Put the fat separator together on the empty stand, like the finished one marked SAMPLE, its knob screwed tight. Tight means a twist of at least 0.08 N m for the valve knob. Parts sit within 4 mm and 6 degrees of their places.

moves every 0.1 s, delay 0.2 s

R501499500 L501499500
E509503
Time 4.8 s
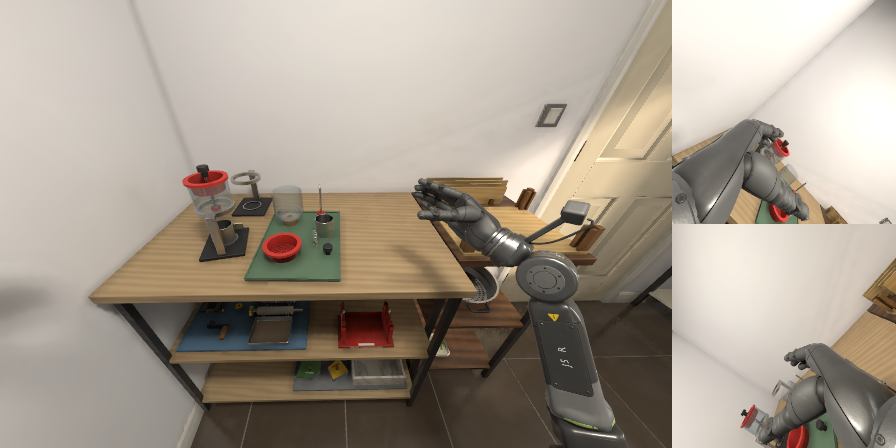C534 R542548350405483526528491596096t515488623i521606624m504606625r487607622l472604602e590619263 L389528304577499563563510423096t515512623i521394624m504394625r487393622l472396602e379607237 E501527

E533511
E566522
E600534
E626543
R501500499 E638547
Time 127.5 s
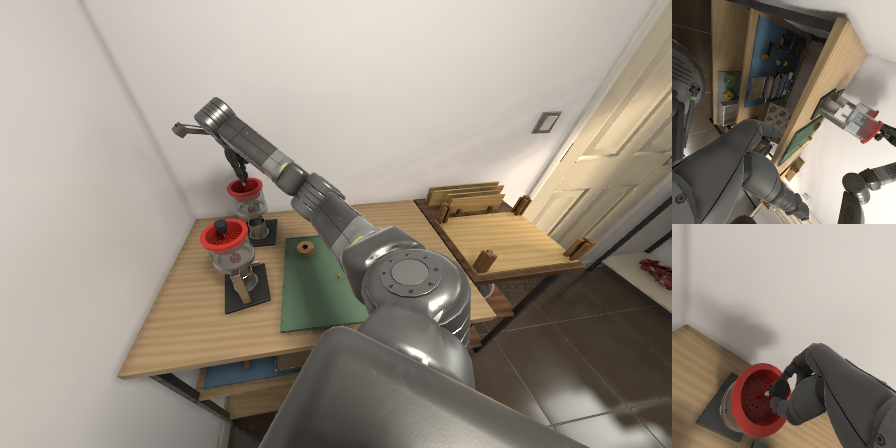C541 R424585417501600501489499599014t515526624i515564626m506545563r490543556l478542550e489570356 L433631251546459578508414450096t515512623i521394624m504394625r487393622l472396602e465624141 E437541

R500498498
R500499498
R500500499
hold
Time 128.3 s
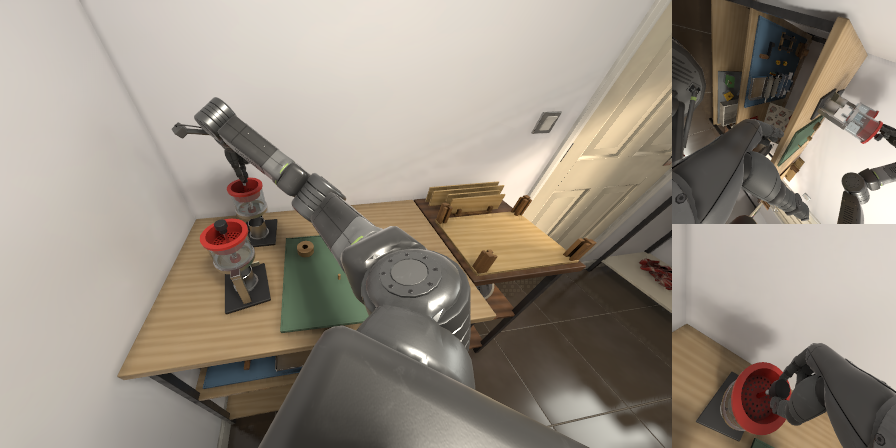C541 R424585416501600501489499599014t515526624i515564626m506545563r490543556l478542550e489570356 L433631251546459578508414450096t515512623i521394624m504394625r487393622l472396602e465624141 E437541

hold
hold
R499501499
hold
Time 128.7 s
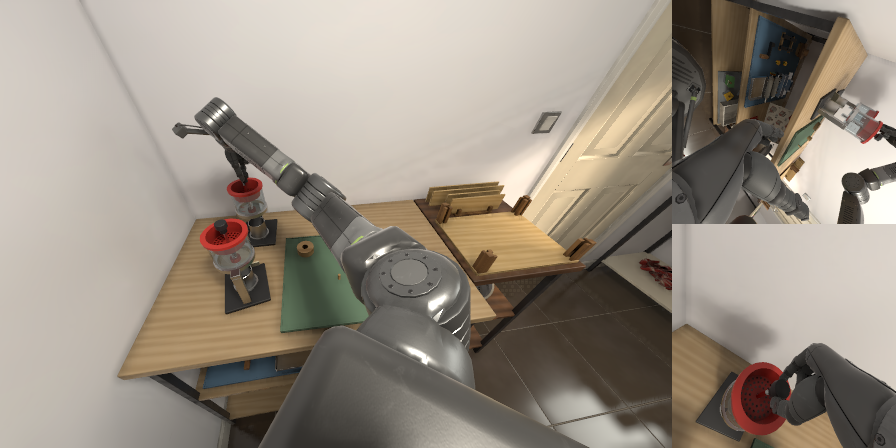C541 R424585416501600501489499599014t515526624i515564626m506545563r490543556l478542550e489570356 L433631251546459578508414450096t515512623i521394624m504394625r487393622l472396602e465624141 E437541

R500500499
R500499498
R499499498
R498498498
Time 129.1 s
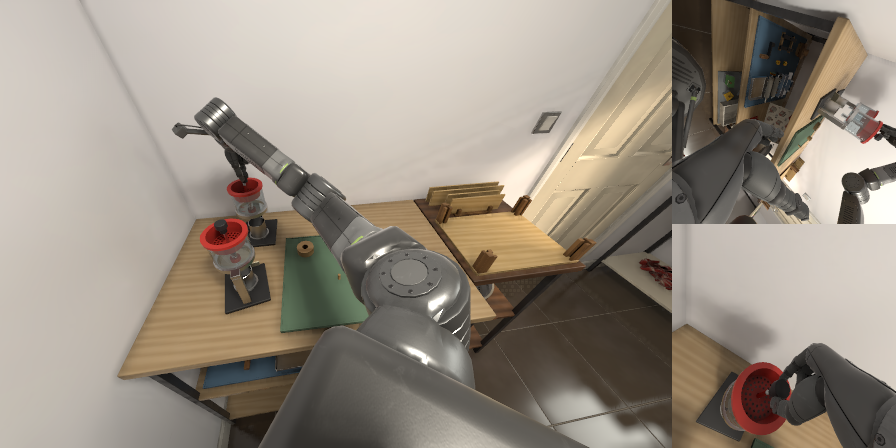C541 R424585416501600501489499599014t515526624i515564626m506545563r490543556l478542550e489571356 L433631251546458578508414450096t515512623i521394624m504394625r487393622l472396602e465624141 E437541

R499497497
R499498497
R499497498
R499497499
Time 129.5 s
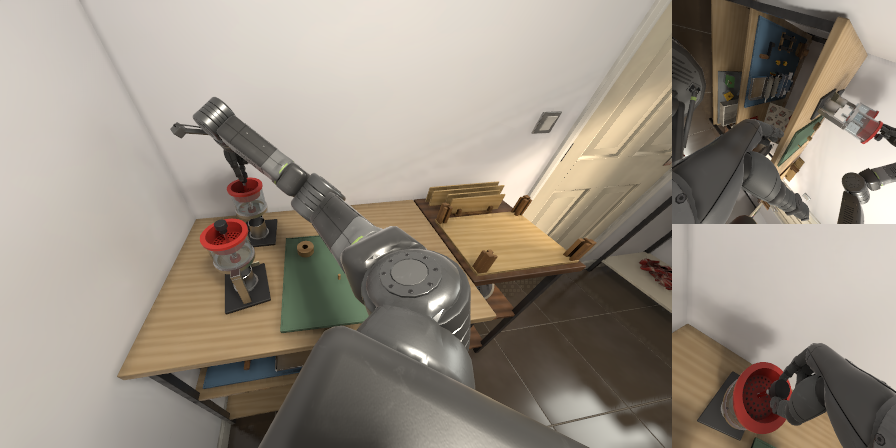C541 R424585416501600501489499599014t515526624i515564626m506545563r490543556l478542550e489570356 L433631251546459578508414450096t515512623i521394624m504394625r487393622l472396602e465624141 E437541

hold
R500499499
hold
R500500499
R500500499
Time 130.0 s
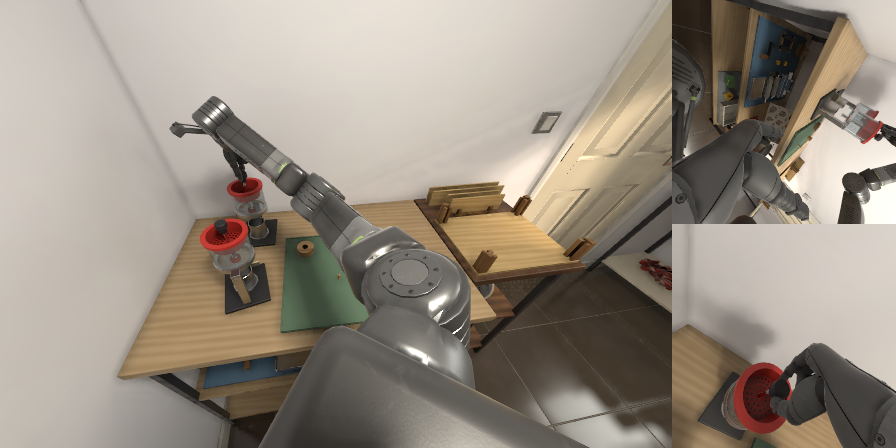C541 R423585415501600501489499599014t515526624i515564626m506545563r490543556l478542550e489570356 L433631251546459578508414450096t515512623i521394624m504394625r487393622l472396602e466624141 E437541

R500501499
hold
R500500499
R500501499
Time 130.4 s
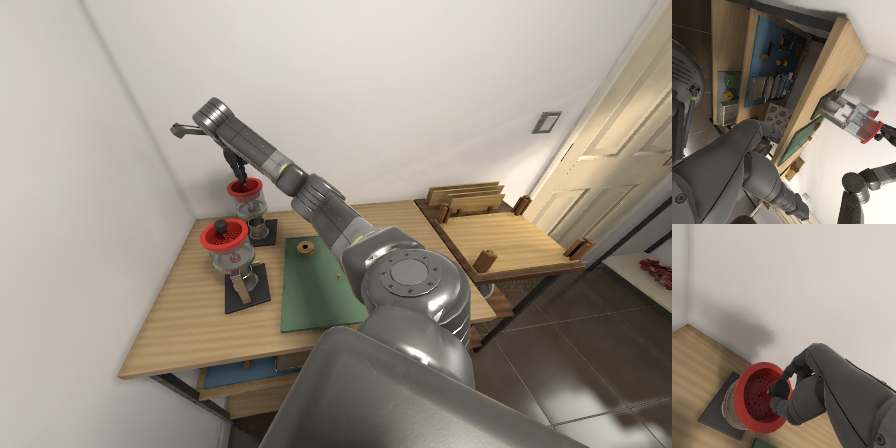C541 R423585415501600501489499599014t515526624i515564626m506545563r490543556l478542550e489571356 L433631251546459578508414450096t515512623i521394624m504394625r487393622l472396602e466624141 E437541

hold
hold
R499500498
R498498499
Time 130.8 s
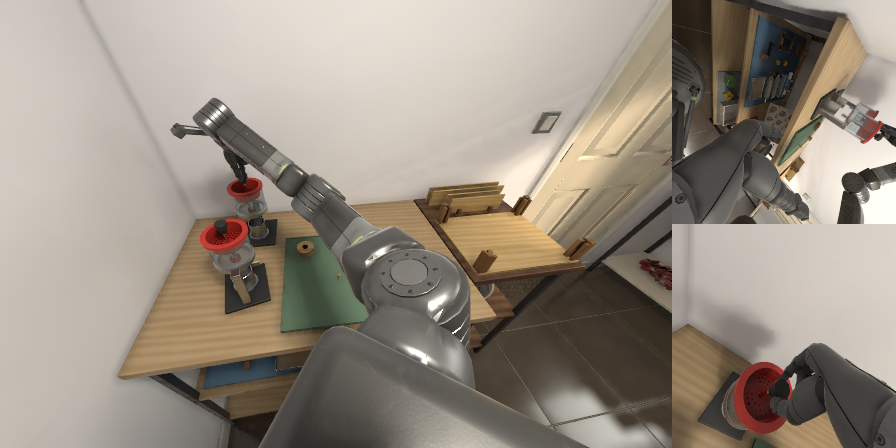C541 R423585415501600501489499599014t515526624i515564626m506545563r490543556l478542550e489571356 L433631251546458578508414450096t515512623i521394624m504394625r487393622l472396602e465624141 E437541

R497499499
R498498500
R498497499
R500498500
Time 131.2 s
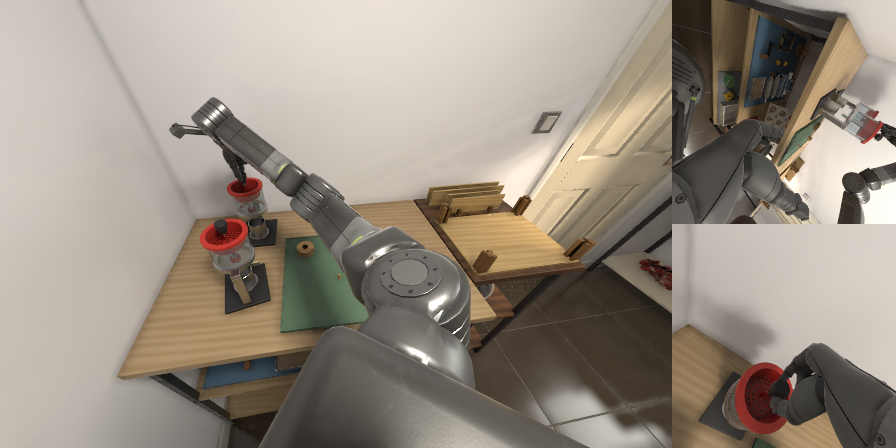C541 R423585415501600501489499599014t515526624i515564626m506545563r490543556l478542550e488570356 L433631251546459578508414450096t515512623i521394624m504394625r487393622l472396602e465624141 E437541

hold
R501500499
R500500499
R500501499
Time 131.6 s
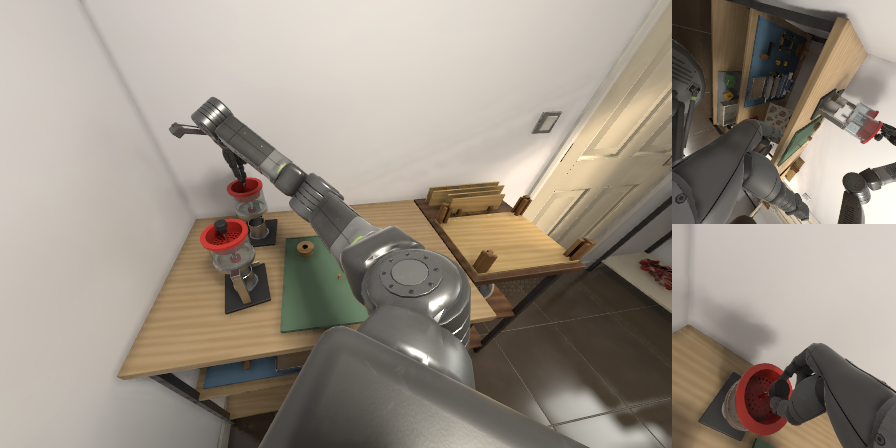C541 R423585415501600501489499599014t515526624i515564626m506545563r490543556l478542550e488570356 L433631251546459578508414450096t515512623i521394624m504394625r487393622l472396602e466624141 E437541

hold
hold
R500500499
R500501499
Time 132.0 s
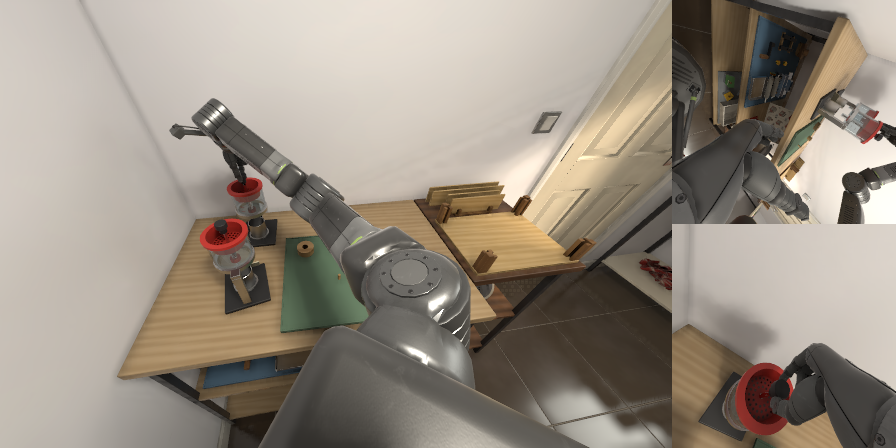C541 R423586415501600501489499599014t515526624i515564626m506545563r490543556l478542550e488571356 L433631251546459578508414450096t515512623i521394624m504394625r487393622l472396602e466624141 E437541

hold
R500500499
R500500498
R500501498
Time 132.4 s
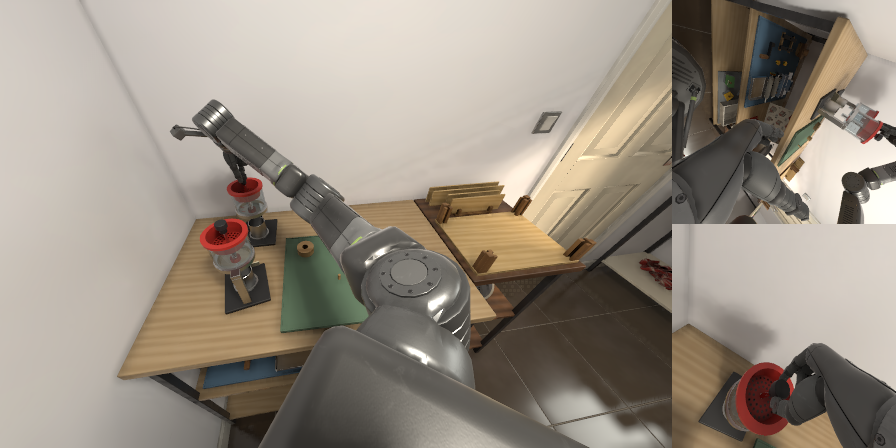C541 R423586415501600501489499599014t515526624i515564626m506545563r490543556l478542550e488571356 L433631251546459578508414450096t515512623i521394624m504394625r487393622l472396602e466624141 E437541

hold
R500500499
R500500499t500512497
R500501499
hold
R500502499
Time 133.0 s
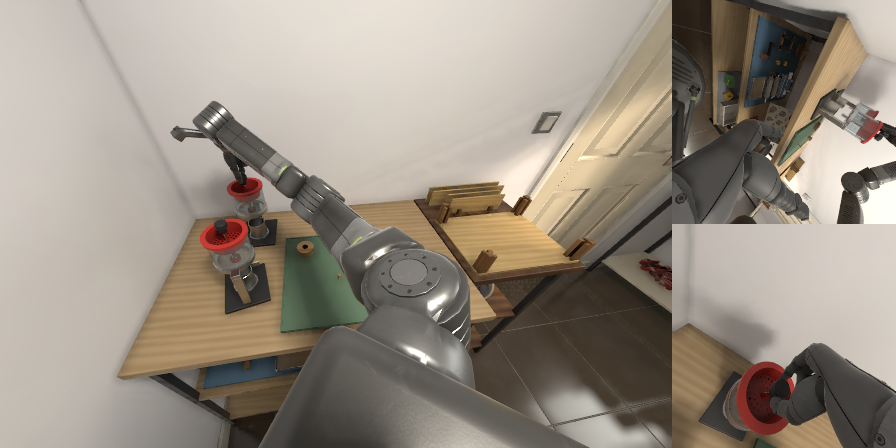C541 R423587415501600501489499599014t515526624i515565626m506545563r490543556l478542550e488571356 L433631251546459578508414450096t515512623i521394624m504394625r487393622l472396602e465624141 E437541

hold
R500501499
hold
hold
R500499500
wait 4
